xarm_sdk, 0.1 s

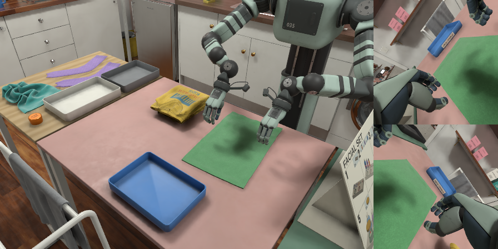R 573 -100 888, 8 0 -100, 99 8 8, 24, tips 13 22 104, 18 58 105, 3 60 105, -10 60 102. L 553 101 887, 9 -1 -100, -100 2 -9, 27, tips 13 -20 104, 18 -60 105, 3 -60 105, -10 -60 102. Base. Camera 1349 393 1534, -62 -51 -59, -63 77 0
right.set_servo_cartesian([572.6, -100.4, 887.7, 175.4, 0.4, 94.8])
right.set_gripper_position(255)
right.move_thumb(12.8, 22.0, 104.1)
right.move_index(17.7, 58.0, 105.1)
right.move_middle(3.0, 59.5, 105.0)
right.move_ring(-10.4, 59.7, 102.1)
left.set_servo_cartesian([552.8, 100.8, 887.3, -174.9, -0.6, -91.1])
left.set_gripper_position(284)
left.move_thumb(12.7, -20.4, 104.4)
left.move_index(17.9, -59.6, 104.9)
left.move_middle(3.1, -60.2, 104.9)
left.move_ring(-10.3, -59.9, 102.5)
base.move(0.0, 0.0, 0.0)

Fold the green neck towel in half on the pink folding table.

right.set_servo_cartesian([602.4, -97.0, 886.6, 176.6, 0.6, 94.8])
right.set_gripper_position(278)
right.move_thumb(12.8, 19.5, 104.0)
right.move_index(17.7, 58.7, 104.7)
right.move_middle(3.0, 59.1, 105.0)
right.move_ring(-10.4, 59.2, 102.2)
left.set_servo_cartesian([582.1, 104.5, 887.8, -176.3, -0.6, -89.6])
left.set_gripper_position(276)
left.move_thumb(12.8, -19.5, 104.1)
left.move_index(17.9, -58.6, 104.9)
left.move_middle(3.1, -60.0, 104.9)
left.move_ring(-10.3, -60.2, 102.5)
base.move(0.2, -0.2, 0.0)
